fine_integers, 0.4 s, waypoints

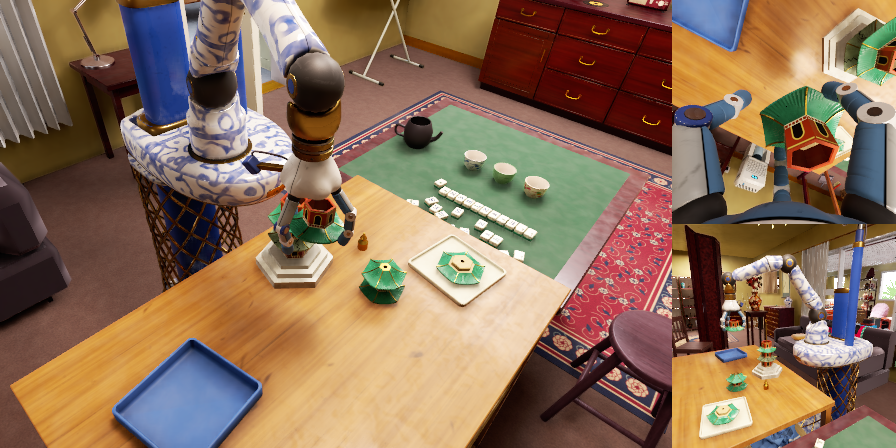R 538 -160 269, -1 -3 -100, -12 99 -3, 94, tips 0 -49 147, 52 23 147, -53 24 147. Base. Camera 930 -557 757, -49 59 -64, 73 68 5
53762,-16036,26902,1813,-31279,464,9350,0,-4920,14692,5216,2350,14672,-5270,2387,14703,0,0,0

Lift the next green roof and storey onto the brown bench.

54025,-16346,11546,234,-31433,767,7886,0,-4840,14691,3663,2094,14639,-3680,2114,14677,5,3,0
